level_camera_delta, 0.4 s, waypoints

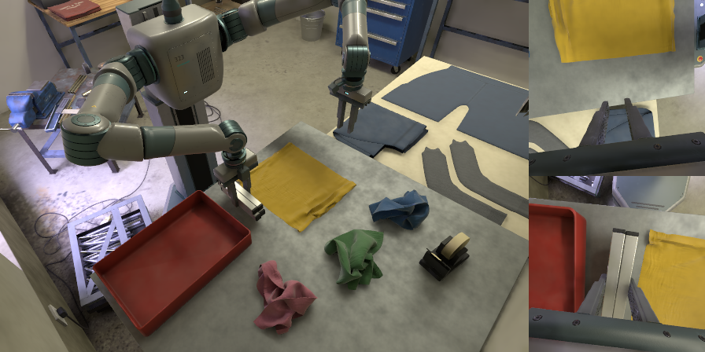R -118 841 687, 1 100 0, 74 0 68, 41. L 246 769 937, 0 100 0, -71 0 71, 32. Base. Camera 887, -4 73 68, 100 5 0

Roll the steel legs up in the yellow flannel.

R534492517500525500460 L500500500 B500500500
